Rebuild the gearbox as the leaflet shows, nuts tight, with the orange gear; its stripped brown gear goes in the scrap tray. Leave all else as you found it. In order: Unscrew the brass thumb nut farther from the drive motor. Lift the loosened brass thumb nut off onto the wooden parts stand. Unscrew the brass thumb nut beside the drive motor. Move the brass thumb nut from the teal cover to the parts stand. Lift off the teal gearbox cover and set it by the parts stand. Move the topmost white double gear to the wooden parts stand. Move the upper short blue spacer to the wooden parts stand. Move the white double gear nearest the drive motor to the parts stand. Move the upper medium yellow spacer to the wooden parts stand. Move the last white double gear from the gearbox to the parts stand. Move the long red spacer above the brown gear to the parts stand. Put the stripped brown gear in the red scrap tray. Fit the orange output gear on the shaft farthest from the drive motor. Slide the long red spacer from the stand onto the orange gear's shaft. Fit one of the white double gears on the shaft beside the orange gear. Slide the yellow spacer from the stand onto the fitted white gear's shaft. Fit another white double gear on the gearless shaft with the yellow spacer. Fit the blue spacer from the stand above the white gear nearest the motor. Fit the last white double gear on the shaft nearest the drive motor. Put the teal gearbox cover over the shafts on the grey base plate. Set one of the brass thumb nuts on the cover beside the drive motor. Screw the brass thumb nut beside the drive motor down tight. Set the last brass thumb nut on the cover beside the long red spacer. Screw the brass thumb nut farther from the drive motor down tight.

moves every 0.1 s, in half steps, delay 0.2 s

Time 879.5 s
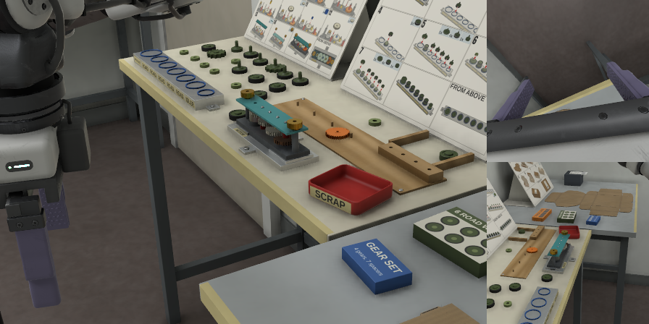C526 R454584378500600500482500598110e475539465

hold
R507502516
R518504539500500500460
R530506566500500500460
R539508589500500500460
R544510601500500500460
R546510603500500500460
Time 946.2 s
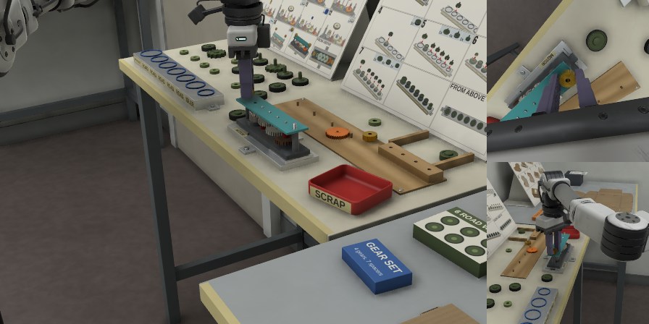C526 R495611551500600500507500600023e413562588

R500500500500396500500
R500500500500392500500
R500500500500390500500
R500500500500390500500
R500500500500392500500e500496500
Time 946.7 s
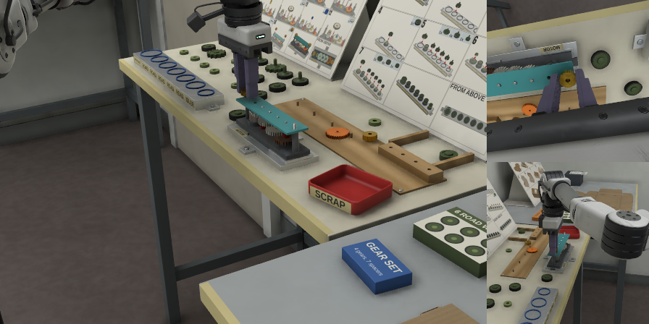C526 R495611551500600500441500581023e413561588

R500500500498392500500
R500500500498392500500
R500500500500392502500
R500500500500390502500
R500500500500390500500
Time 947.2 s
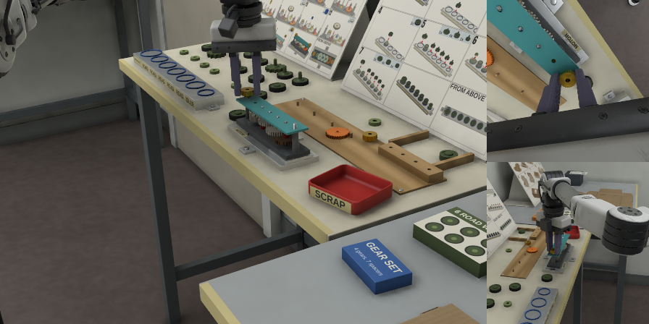C526 R495611551500600500400500495023e412558588

R500502500500392500500
R500502500500392500500
R500502500498390500500
R500502500498390500500
R500502500500392502500e502492499
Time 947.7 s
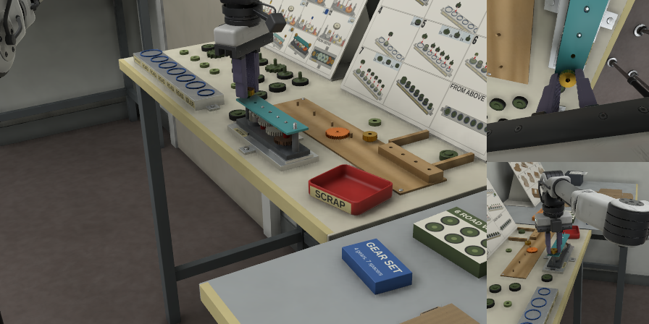C526 R495611551500600500450500413023e412553588

R500502500500392502500
R500502500498392500500
R500502500500390500500
R500502500500390500500
R500502500498392500500
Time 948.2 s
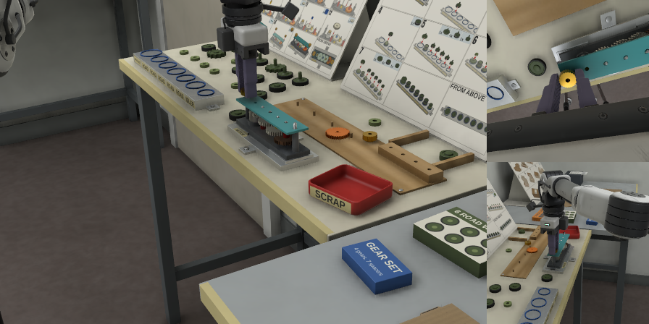C526 R495611551500600500546500411023e412549587

R500502500498392500500
R500502500498390501500
R500502500500390502500
R500502500500392502500
R500502500500392500500e499480494
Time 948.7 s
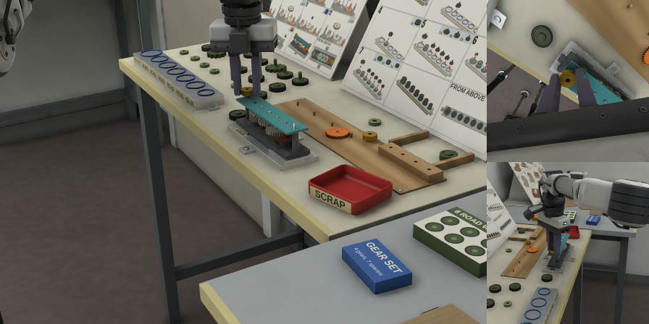C526 R495611551500600500600500491023e412543586

R500502500500398500500
R500502500500436500500
R500502500500476502500
hold
hold
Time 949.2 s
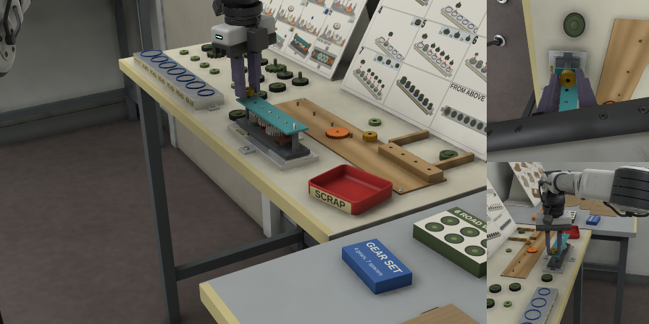C526 R495611551500600500571500571023e412537584

R500498500
R500496500
R500494500
hold
hold
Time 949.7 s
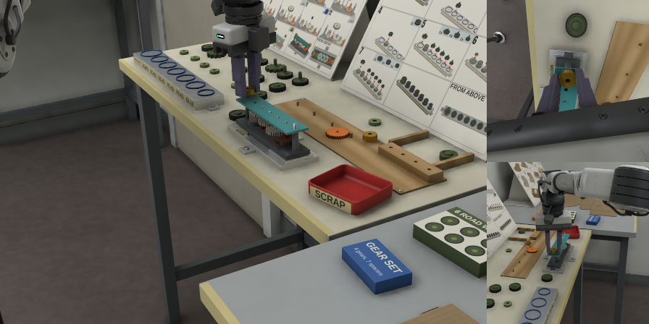C526 R495610551500600500570500571023e412537584

hold
R503486505500532498500
R506472512500564498500
R513476524500586500500
R519486533500598500500
R522496538500606500500
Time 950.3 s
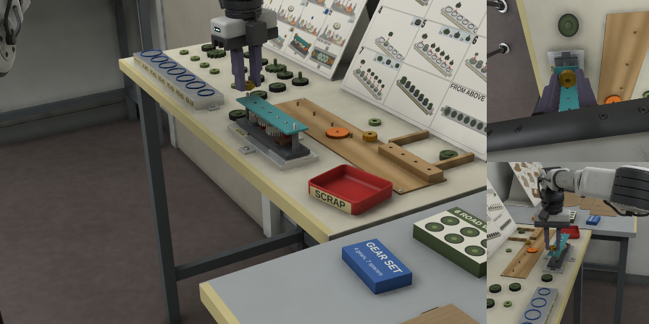C526 R495607552500600500585500553023e411537584

R521498540500606498500
R523500540500606498500
R523500540500606498500
R522504538502606500500
R522506538502606500500
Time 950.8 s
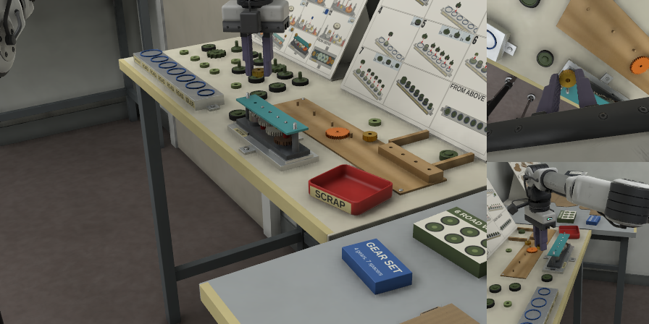C526 R501605562500600500593500464023e414545586

R522512536500608498500
R519518535500606498500
R514528528500606498500
R512536519500606500500
R508542510500606500500
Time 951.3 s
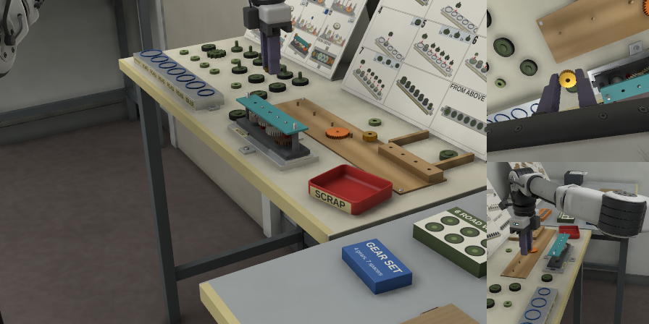C526 R507608572500600500522500403023e417551586

R503544503500606498500
R500544502500606498500e499538504
R498544500500600500500
R500542500500572500500
R500538500500538500500
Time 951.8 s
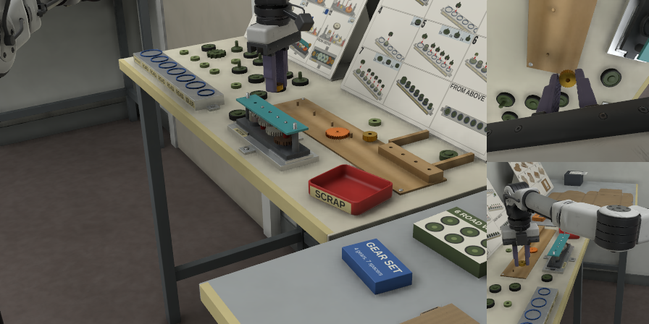C526 R508619574500600500432500427023e419560587

R500522500500514498500
R500508500
R500500500500502500500
hold
hold
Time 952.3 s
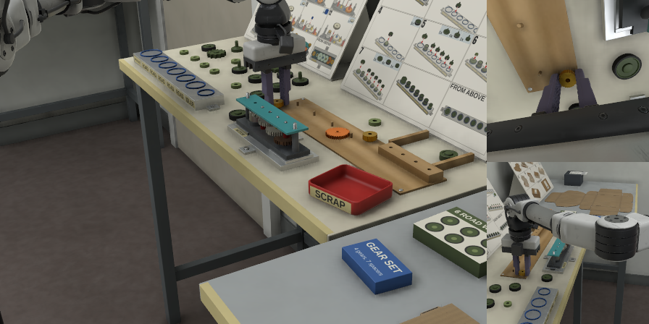C526 R508626574501600500411500455023e418565587

R500500500500500500511
hold
hold
hold
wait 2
R500496500
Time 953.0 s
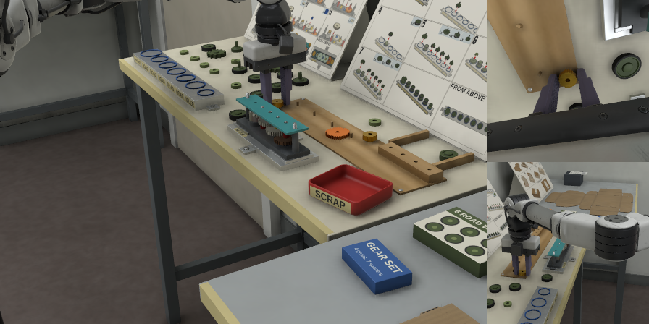C526 R508626574500600500410500455034e419565587

R500476500
R499452498500500500515
R499426487
R497414470
R495428443
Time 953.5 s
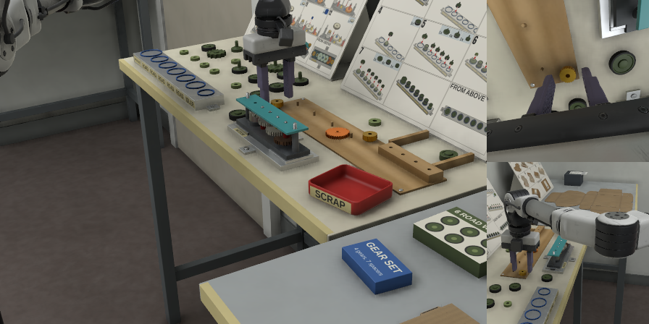C526 R508621574500600500410500455048e419562587

R492456418
R492482402
R492494395
R492500395
R491502399
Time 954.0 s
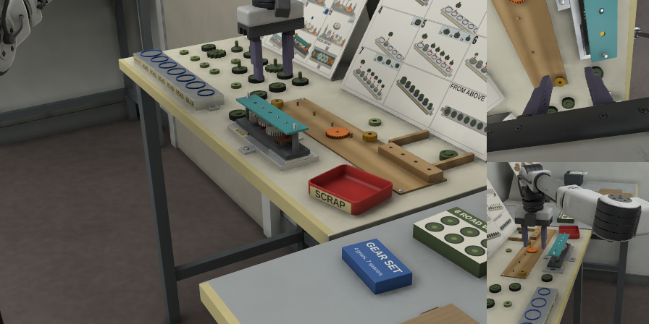C526 R507606557500600500411500455049e421553586

R492506412
R493510433
R496508464
hold
hold
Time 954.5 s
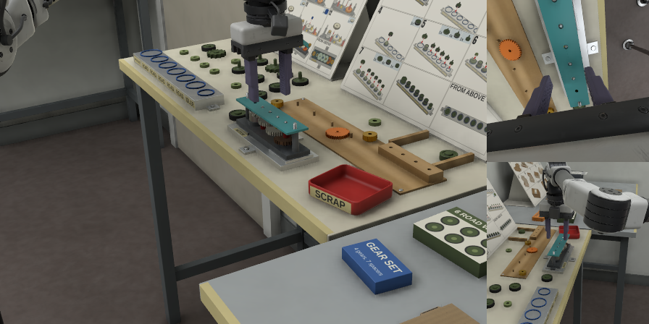C526 R504607533500600500411500455049e429552583

R500500500
R500502500
R502514500
R502528500500498500500
R500532500
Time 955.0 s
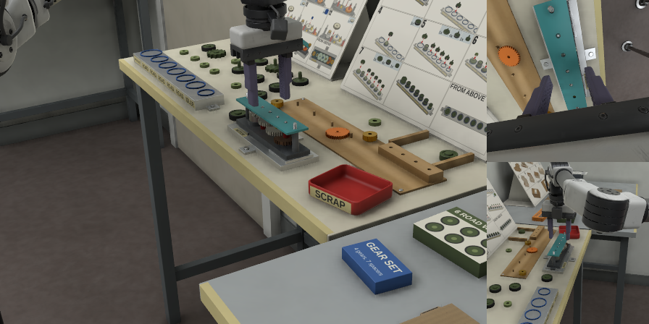C526 R504608532500600500411500455049e429552583

R500528500
R500516500
R500506500
hold
R500500500500500500482
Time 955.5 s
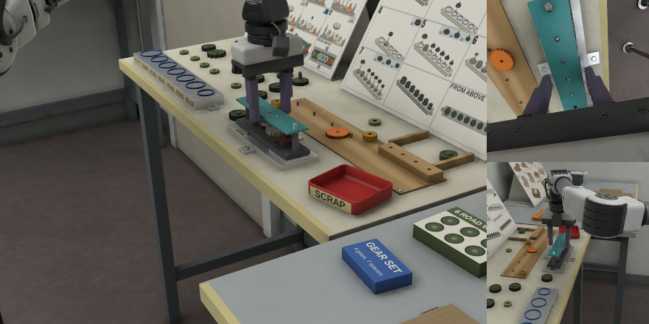C526 R504614532500600500411500455049e430555583

hold
hold
hold
hold
hold
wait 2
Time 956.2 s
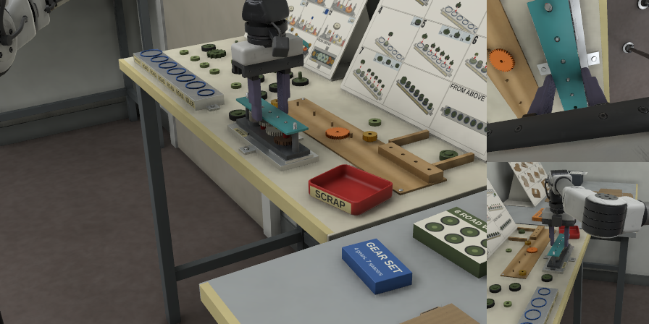C526 R504614532500600500411500455039e430555583

R500480502
R504464499
R523464489
R545474476
R568486464e572502465
R582496456e582502456
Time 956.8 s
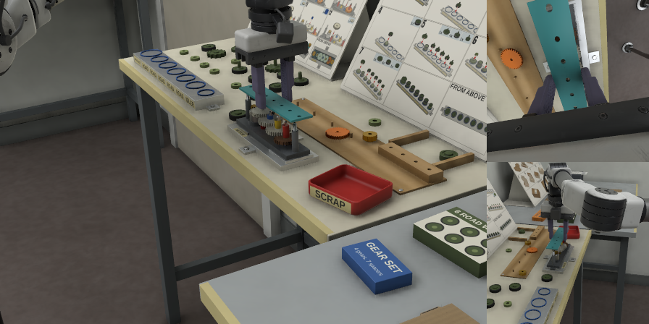C526 R507608530500600500411500455039e431553582

R589502451e586506448
R591500451e583500441
R591500451e580502437
R591500453
R591502451
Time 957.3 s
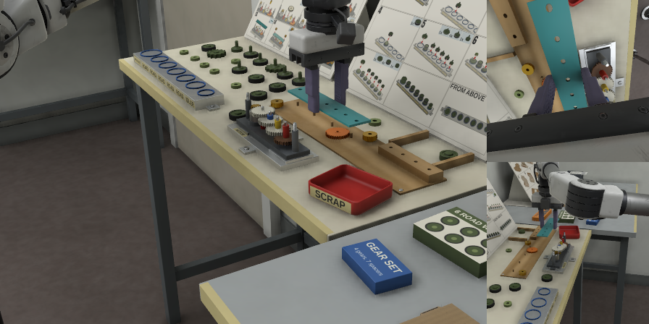C526 R530607518499600500411499455039e452553570

R591504453
R589516455
R579532459
R551558473
R523576489
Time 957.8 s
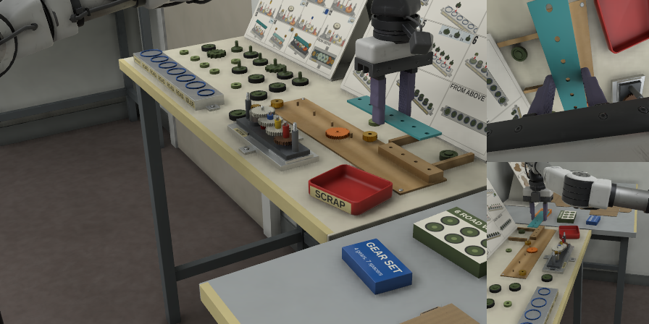C526 R553609505499600499411499455039e471554549

R506568499
R500548500
R498524500
hold
R500504502
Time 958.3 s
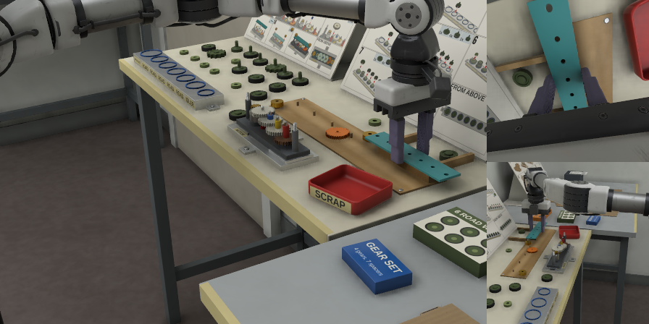C526 R558624503500600500411500455039e476562542

hold
R500504500500500500510
hold
hold
hold
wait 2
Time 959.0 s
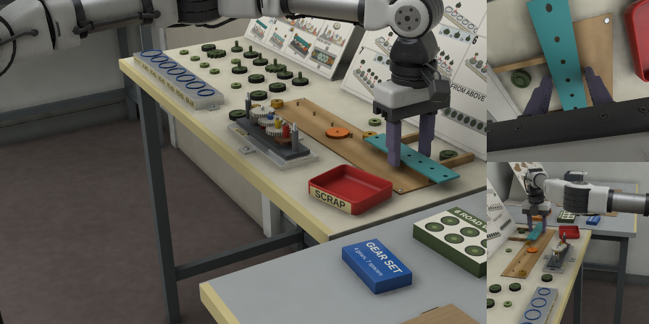C526 R558625503500600500411500455049e476563542

R500494500
R500476502
R497452503
R485428511
R466420521
R442440536
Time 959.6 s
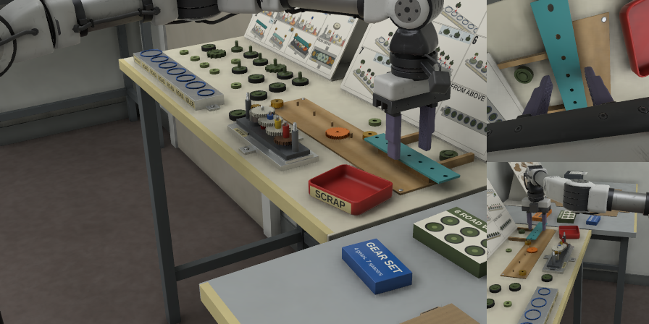C526 R557620503500600500411500455049e476560543

R424468546
R414490554
R409496555
R409500555
R409502555
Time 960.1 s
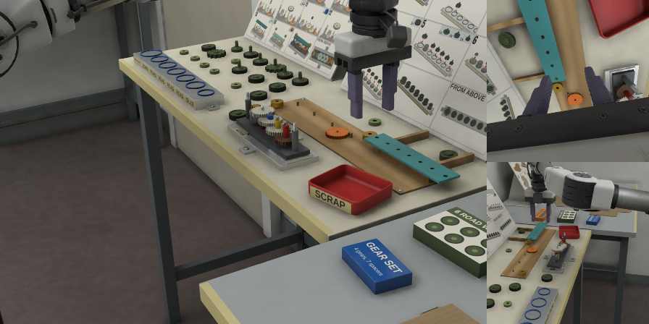C526 R542607513501600500411501455049e463553559

R411502555
R411502555e415506556
R410502553
R412504551
R426508544
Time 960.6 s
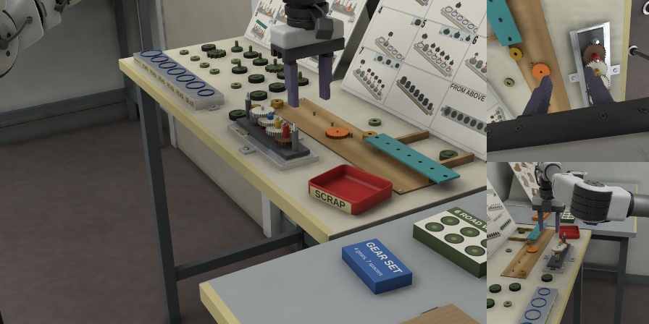C526 R518607528501600500411501455049e442552577

R445512534
R471510518
R490506506
hold
R500500500
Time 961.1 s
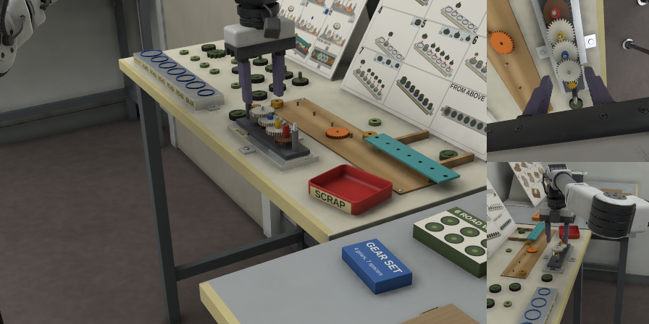C526 R501609538500600500411500455049e424553585

R500502500
R500514500
R500528500
R500532500
R500528500
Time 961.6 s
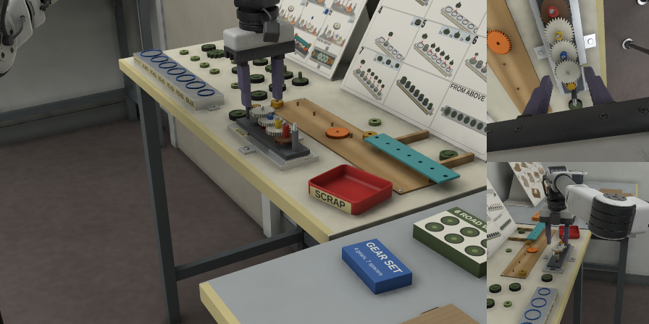C526 R501611538500600500411500455049e424554585

R500516500
hold
hold
R500500500500502500484
hold
hold
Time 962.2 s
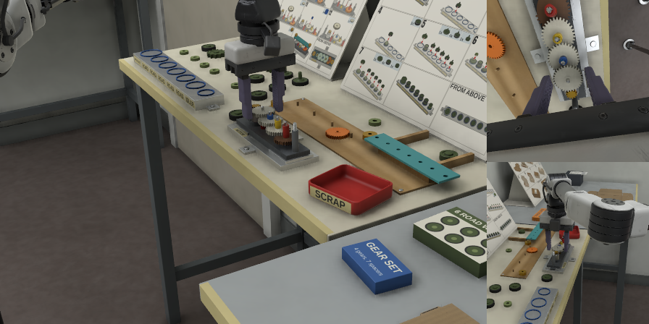C526 R501616538500600500411500455049e424557585

hold
hold
hold
hold
hold
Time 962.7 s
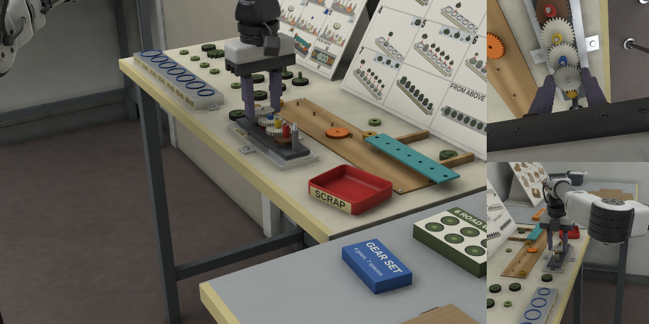C526 R501616538500600500410500455039e424557585

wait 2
R500480500
R501462502
R509456512
R518464529
R535478553
R549494573
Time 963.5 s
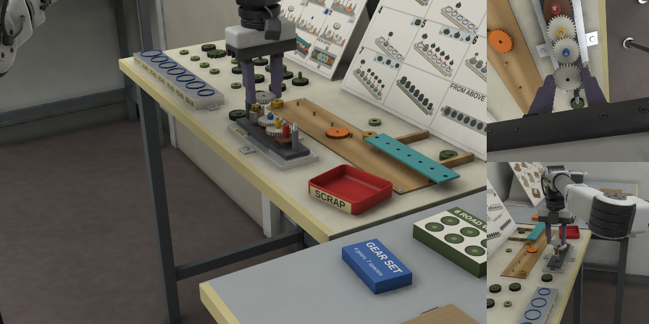C526 R502608540500600500411500455039e424554585

R553518580
R549540573
R530566546
R512584519
R503574503
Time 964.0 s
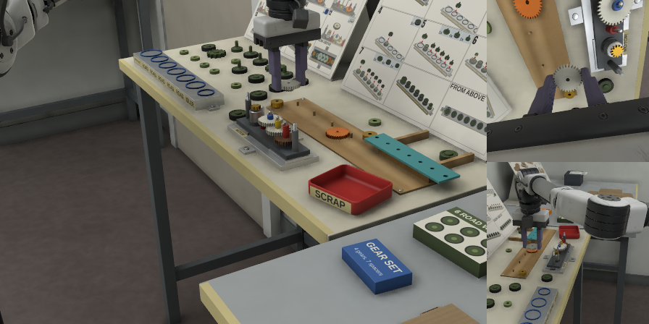C526 R514612558499600499411499455039e427555584

R500550498
R499524498
hold
R500504500
hold
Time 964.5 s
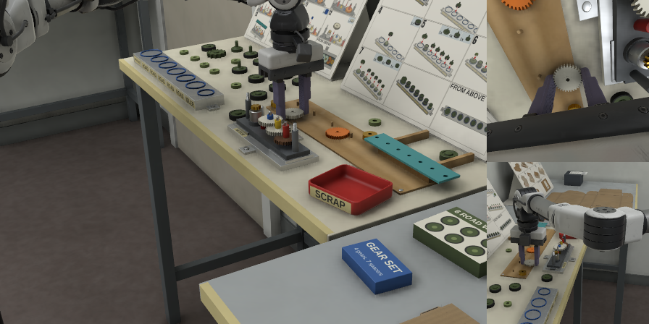C526 R515625559500600500410500455039e428563584

R500504500500500500511
hold
hold
hold
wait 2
R500494500
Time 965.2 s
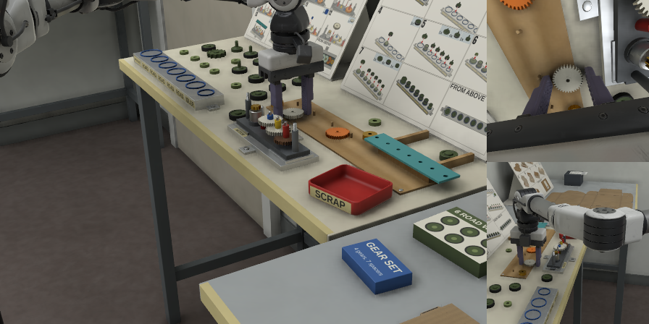C526 R515626559500600500410500455050e428563584

R500478500
R499456498500500500472
R494432488
R491418475e501464496
R480432452e501470496
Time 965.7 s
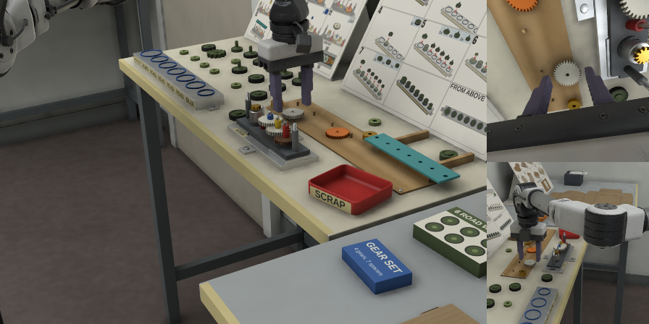C526 R515620558500600500410500455050e428560584

R471458430e499478498
R466480416e503484497
R465496412e507490496
R470508425e509496496
R478514444e511504496
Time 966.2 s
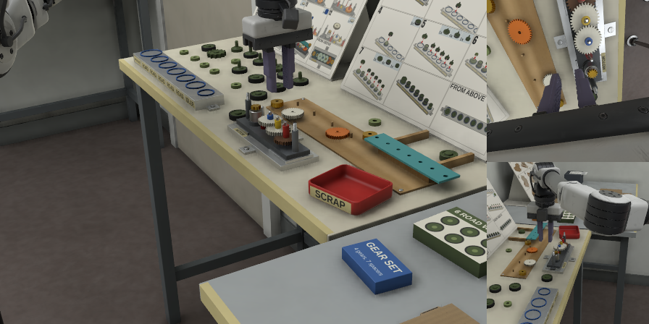C526 R508607542500600500410500455022e428553583

R488510471e509508498
R496504491
hold
hold
R500514500
R500526498
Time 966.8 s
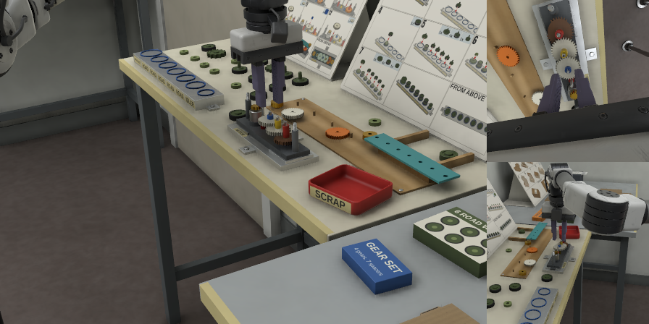C526 R504609532500600500410500455022e429553583

R500530498
R500526498
R500516500
hold
hold
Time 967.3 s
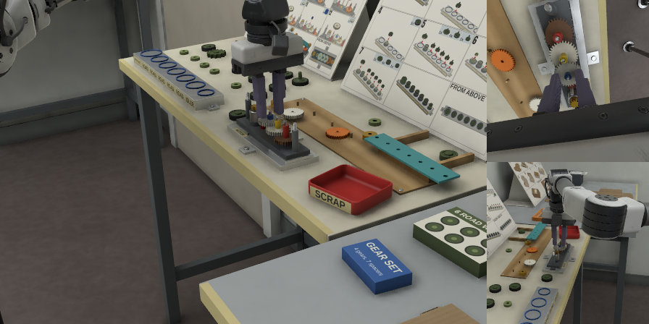C526 R504614532500600500410500455022e430556583

R500500500500500500485
hold
hold
hold
hold
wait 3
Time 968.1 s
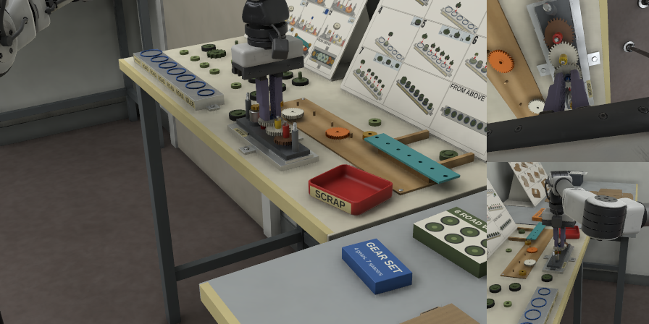C526 R504615532500600500410500455010e430556583

R500482500
R501464504
R503462523
R508472545
R514484571
R518496590
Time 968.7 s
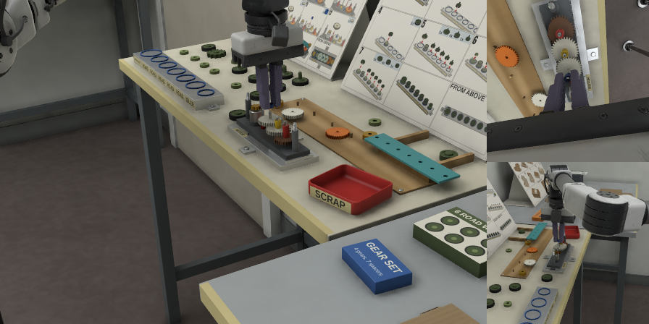C526 R504610534500600500410500455010e429554583

R518502599
R518506599
R518524590
R515546575
R510568545
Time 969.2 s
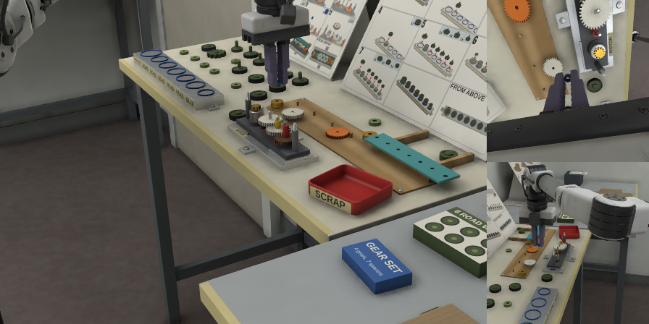C526 R509608556500600499410500455010e423554585

R502576517
R500566502
R500546498
R500522498
R500508500
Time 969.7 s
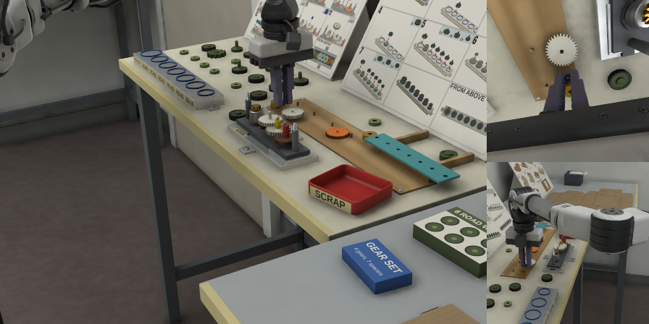C526 R511624567500600500410500455010e423562586

hold
hold
R500502500500498500512
hold
hold
hold
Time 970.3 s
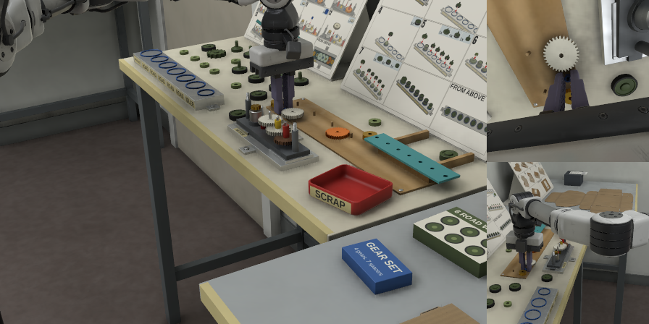C526 R511627567500600500411500455010e423564586

hold
hold
R500486500
R500460498
R498430489500500500528
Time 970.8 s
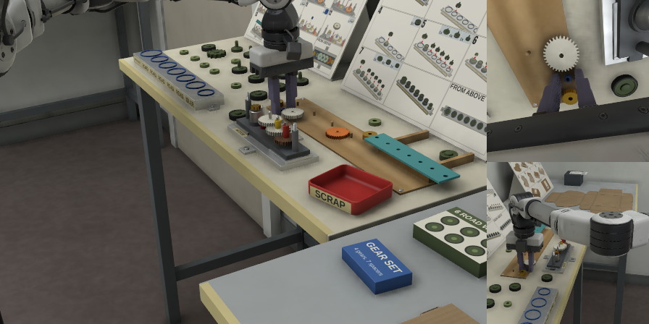C526 R511627567500600500411500455022e423564586

R494410474
R490420446
R484450418e510476494
R481478397e516490493
R479494388
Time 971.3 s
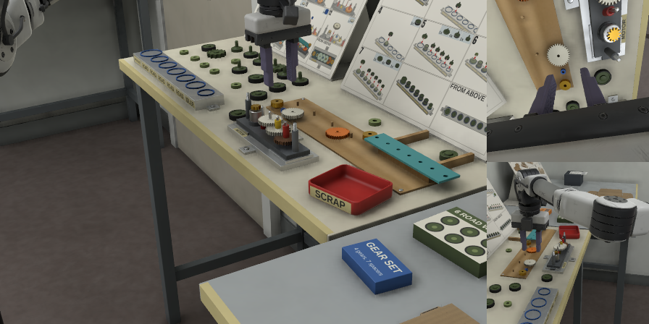C526 R509608559500600500411500455045e423555585

R480502399
R485510416
R488512444500500502500
R496508474
hold
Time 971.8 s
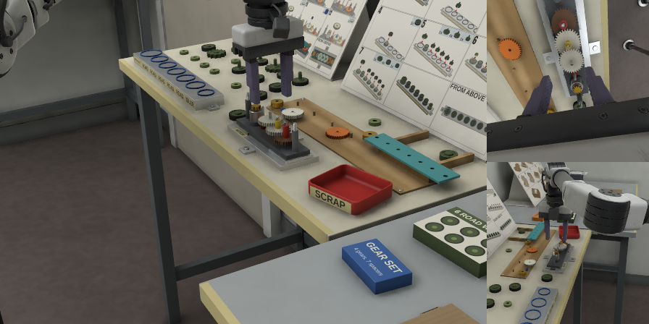C526 R504608533500600500411500455050e428553583

hold
hold
R500520500
R500538500
R500542498
R499534498
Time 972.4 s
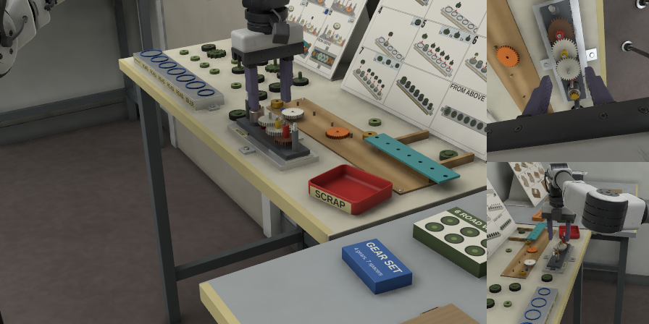C526 R504612532500600500411500455050e430555583

R500520500500502498500
hold
R500500500500500500500
R500500500500500500483
hold
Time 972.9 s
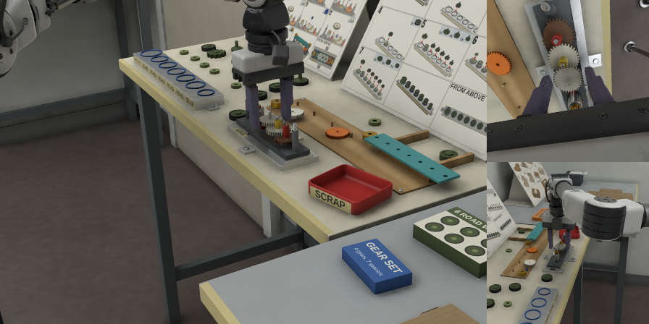C526 R504617532500600500411500455050e430557583

hold
hold
hold
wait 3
R500480500
R500460502
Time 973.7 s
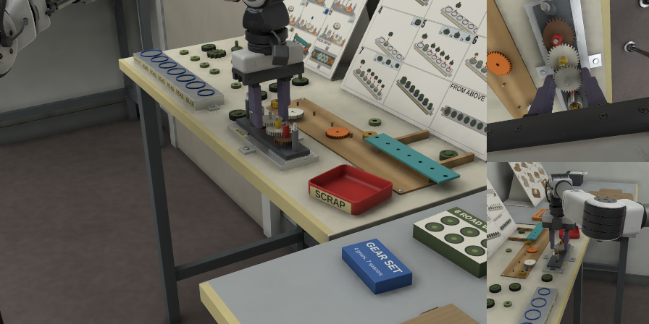C526 R504618532500600500410500456039e430557583

R505450505
R515454514
R535470533
R557490554
R567516563
